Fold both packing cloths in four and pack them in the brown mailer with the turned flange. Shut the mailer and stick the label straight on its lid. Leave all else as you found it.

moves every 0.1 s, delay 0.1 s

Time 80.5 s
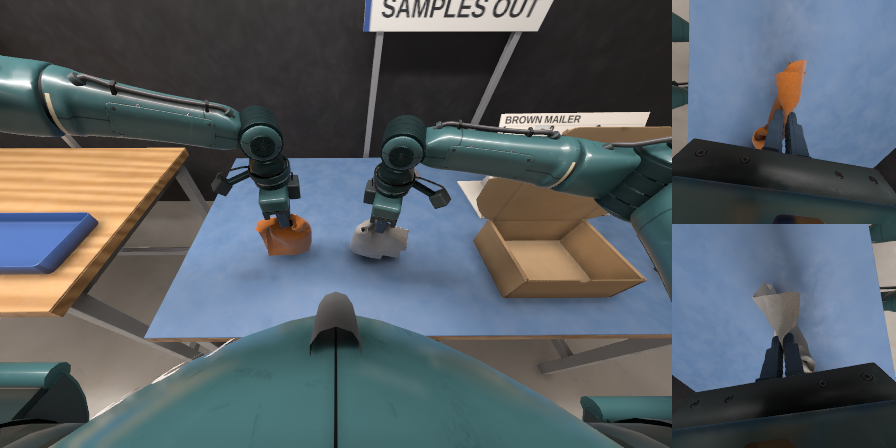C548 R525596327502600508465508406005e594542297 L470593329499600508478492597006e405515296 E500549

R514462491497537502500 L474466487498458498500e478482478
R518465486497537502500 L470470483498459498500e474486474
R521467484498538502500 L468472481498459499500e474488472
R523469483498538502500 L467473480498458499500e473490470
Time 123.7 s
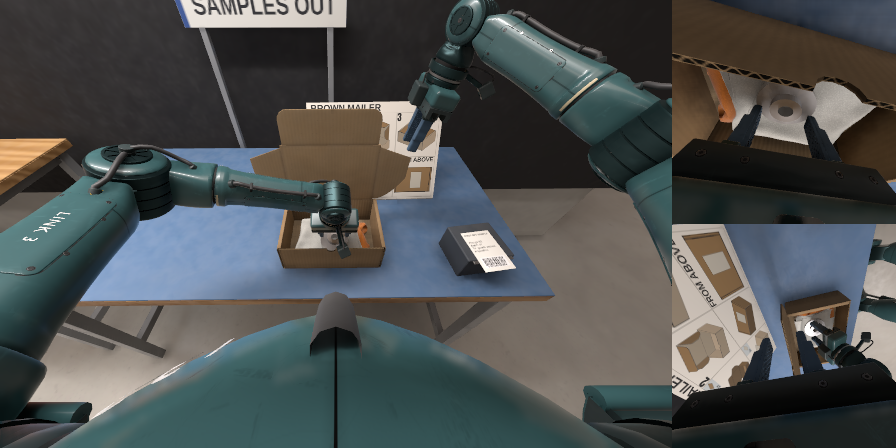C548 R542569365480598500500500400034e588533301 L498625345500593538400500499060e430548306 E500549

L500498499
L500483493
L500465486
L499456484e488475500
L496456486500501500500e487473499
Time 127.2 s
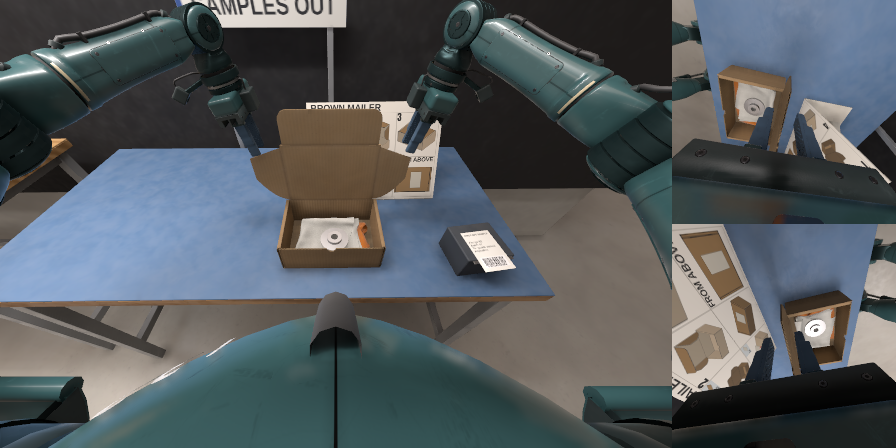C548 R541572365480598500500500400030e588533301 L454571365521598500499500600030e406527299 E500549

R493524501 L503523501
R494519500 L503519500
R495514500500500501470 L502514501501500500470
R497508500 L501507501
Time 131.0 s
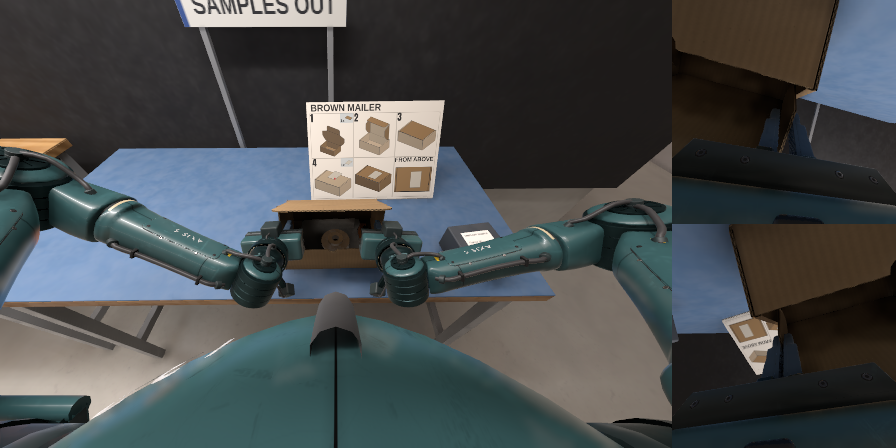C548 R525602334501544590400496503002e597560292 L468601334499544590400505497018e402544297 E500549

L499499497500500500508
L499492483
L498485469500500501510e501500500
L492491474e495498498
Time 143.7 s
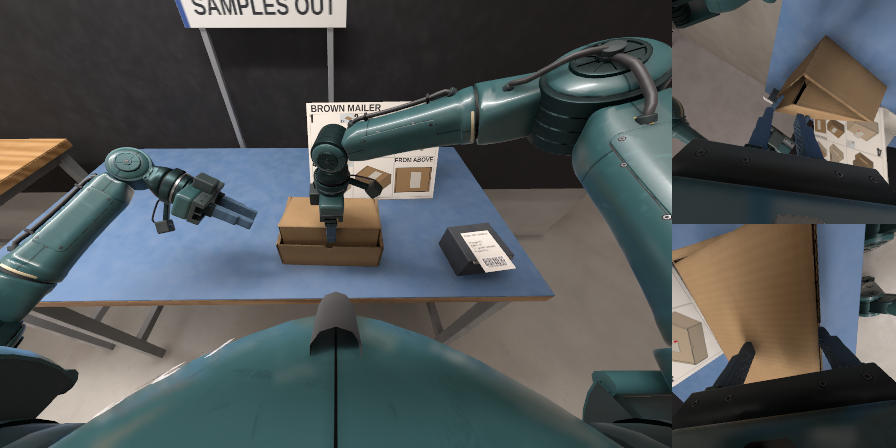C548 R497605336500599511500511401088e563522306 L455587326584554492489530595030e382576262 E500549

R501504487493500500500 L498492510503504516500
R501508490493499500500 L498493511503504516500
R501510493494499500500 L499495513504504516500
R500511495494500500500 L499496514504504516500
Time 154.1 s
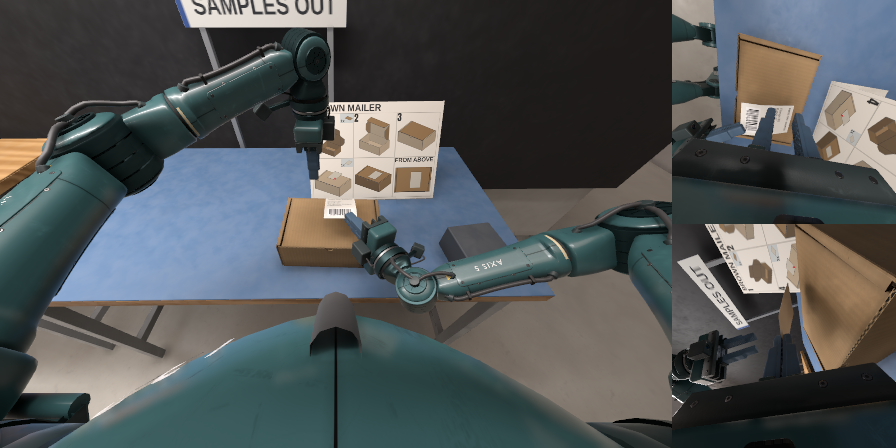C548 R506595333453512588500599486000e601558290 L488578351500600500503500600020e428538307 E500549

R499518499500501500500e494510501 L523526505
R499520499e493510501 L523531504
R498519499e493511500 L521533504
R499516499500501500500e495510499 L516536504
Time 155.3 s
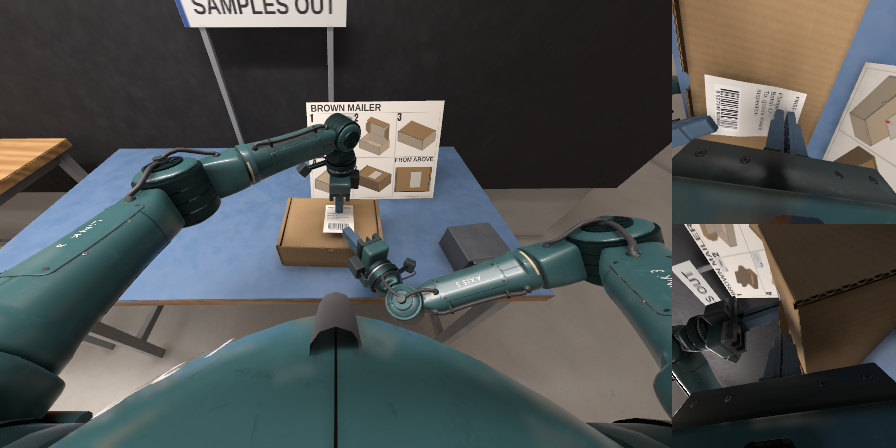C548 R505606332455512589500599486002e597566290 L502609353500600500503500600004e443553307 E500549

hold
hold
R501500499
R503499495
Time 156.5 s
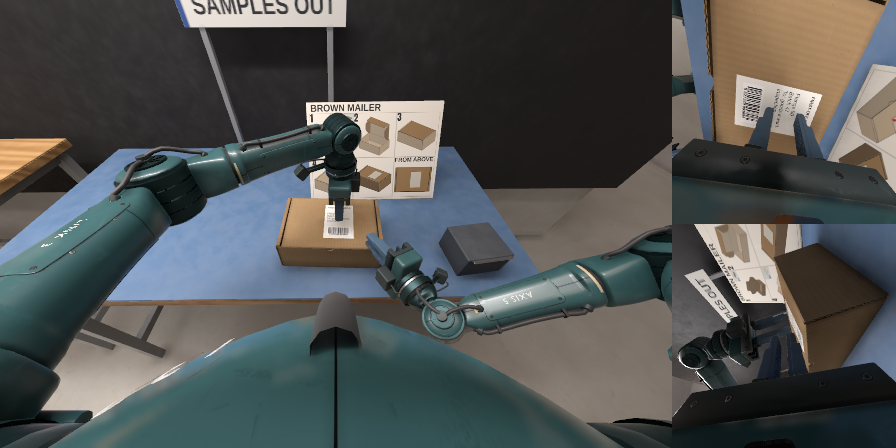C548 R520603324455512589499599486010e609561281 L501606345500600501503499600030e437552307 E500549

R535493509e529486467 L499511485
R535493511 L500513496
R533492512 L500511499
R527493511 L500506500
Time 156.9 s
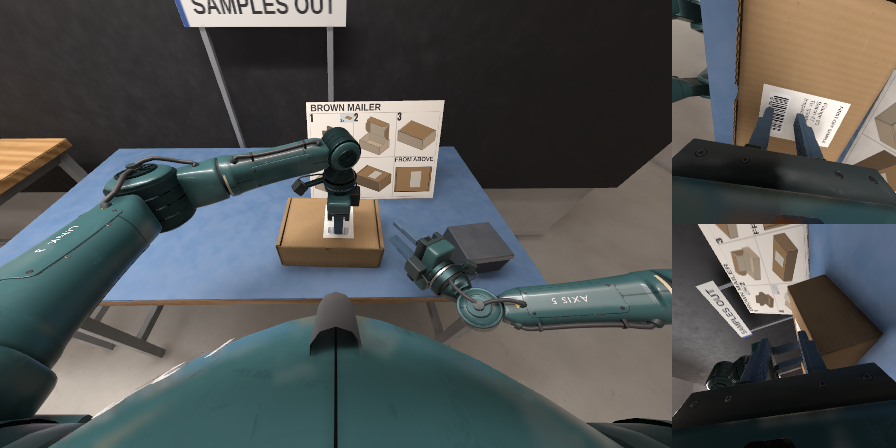C548 R535599328455512589499599486040e621554269 L501609338500600501503499600030e433555306 E500549

R521496508 L500503500
R512499505 L500494500
L500482500499500500511
L499467501
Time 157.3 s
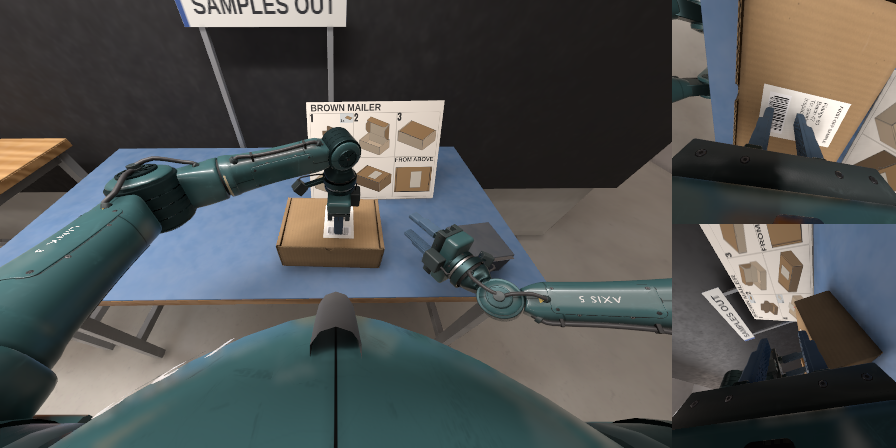C548 R542598330455512588499599486040e626550261 L501608338500600500503500600030e433555305 E500549

L496458500
L487457500
L477462501
L467471501
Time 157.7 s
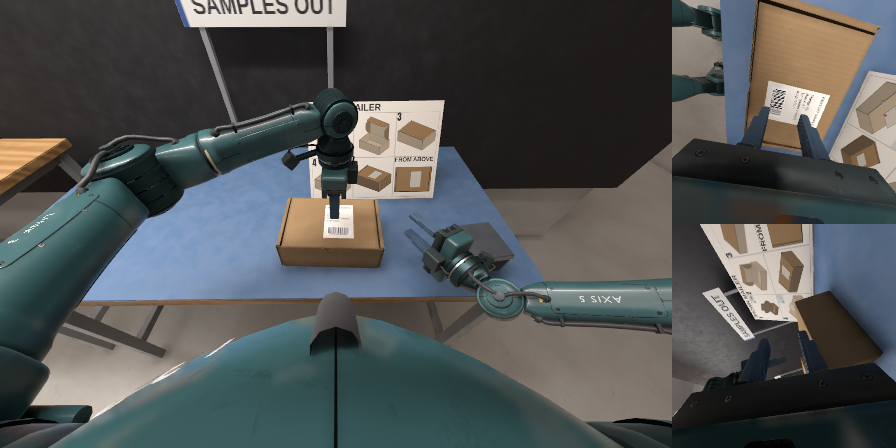C548 R542598331455512589499599486040e626550261 L497591338500600500503500600040e430548307 E500549

L460480501e468489494
L456486501e464490491
L456488502
R500500500 L463491501
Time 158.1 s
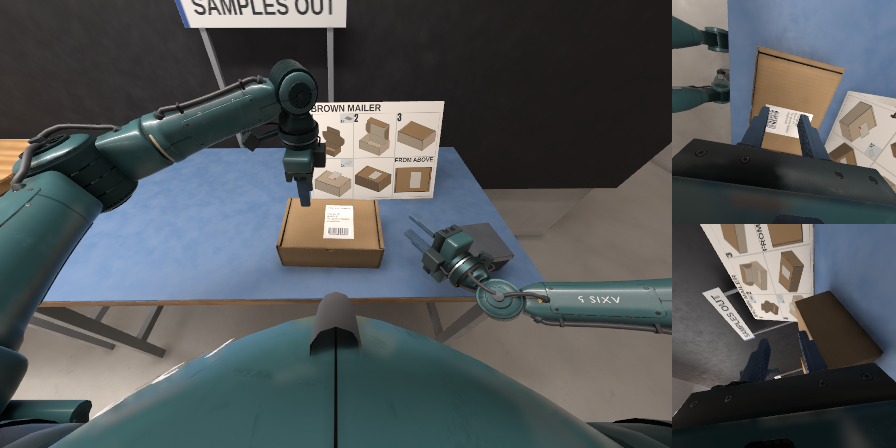C548 R542598331455512589499599486040e626550261 L481583339501600500503500600040e417543304 E500549

L472493501
L485497500
hold
L500500500
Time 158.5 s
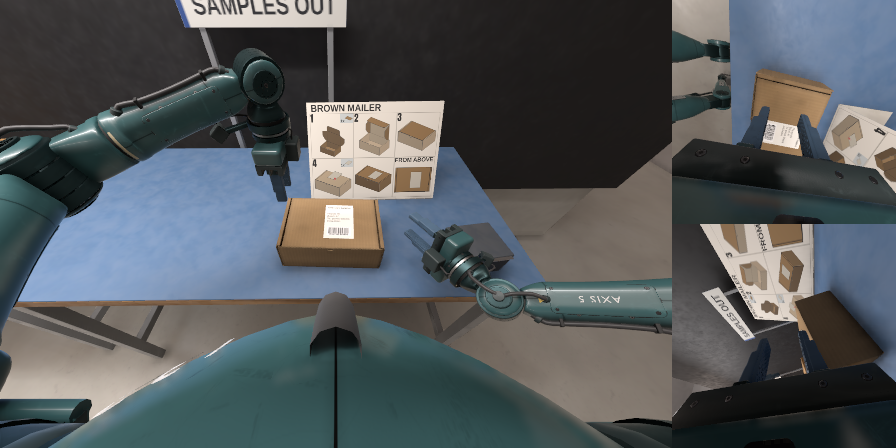C548 R542598331455512589499599486040e626550261 L471581339501600500503500600040e408542301 E500549

hold
hold
hold
hold
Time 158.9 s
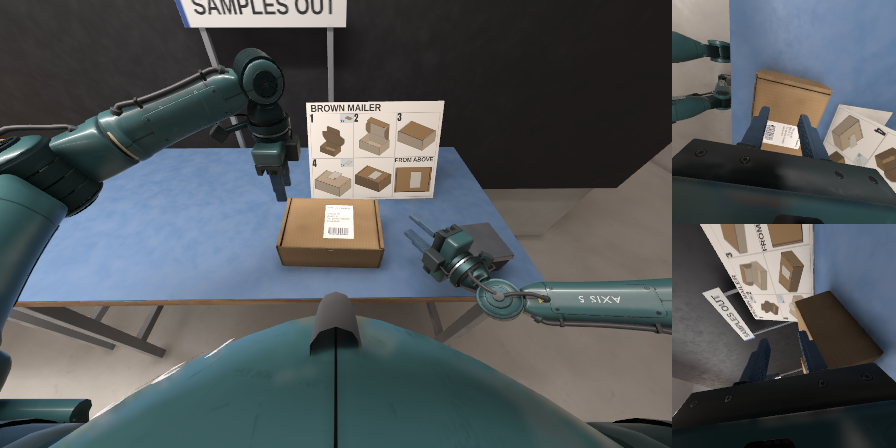C548 R542598331455512589499599486040e626550261 L471581339500600500503500600040e408542301 E500549

hold
hold
hold
hold
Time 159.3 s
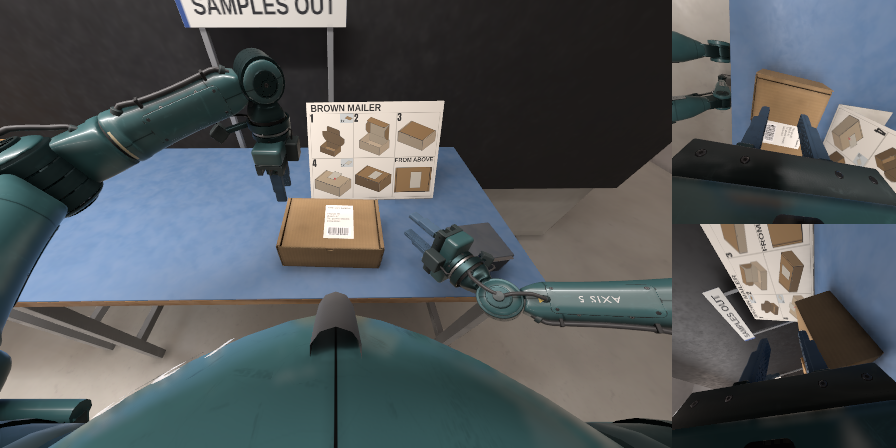C548 R542598331455512589499599486040e626550261 L471581339500600500503500600040e408542301 E500549

done
